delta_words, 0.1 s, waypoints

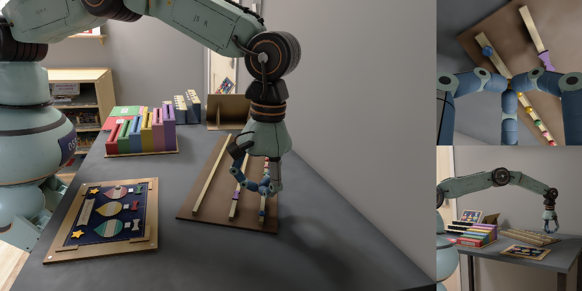R 87 291 448, 0 100 0, -32 0 95, 6, tips 0 -11 133, 9 5 133, -10 6 133. Base. Camera 336, 1 40 92, 100 -2 0

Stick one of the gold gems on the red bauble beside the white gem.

R left 12 up 15 near 1 tipaway 0 close 6t500504497i493496496m506497496 B500500500
